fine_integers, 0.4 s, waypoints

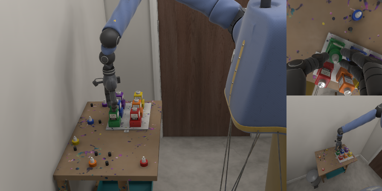R 724 -145 123, 0 0 -100, 32 -95 0, 26, tips 0 -24 176, 15 24 178, -15 24 178. Base. Camera 412 1325 946, 9 -88 -46, -100 -7 -6
72410,-14530,12270,-30964,-5115,4,2559,0,-2394,17616,1517,2412,17811,-1517,2418,17771,0,0,0

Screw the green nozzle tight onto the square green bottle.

72610,-14516,11870,-31236,2793,16,1059,0,-1112,17190,1517,1366,17448,-1517,1399,17430,0,-1,0
